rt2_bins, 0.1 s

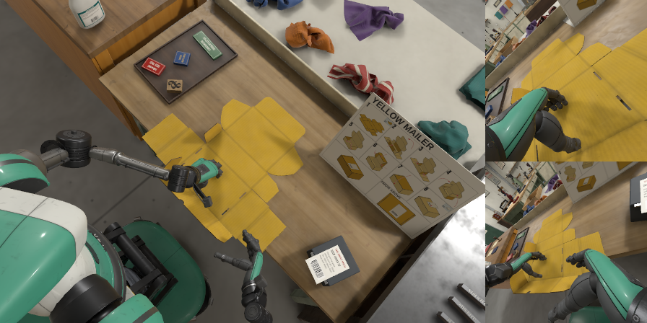R 347 -205 119, -8 94 -35, 91 -8 -41, 96, tips 15 -12 123, 21 104 125, 4 107 126, -13 107 122, -28 105 102. L 438 8 21, -9 -1 -100, -100 -1 9, 71, tips 15 -3 125, 21 -89 125, 4 -89 125, -12 -92 122, -28 -93 108. Base. Camera 243 -272 1183, 27 21 -94, 71 -70 5

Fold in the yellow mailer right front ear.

0 121 129 124 136 141 109 0 128 128 128 128 128 128 128 128 128 128 128 128 128 128 128 128 128 128 128 128 128 51 128 128 128 128 128 128 128 127 128 128 128 128 128 128 128 128 128 128
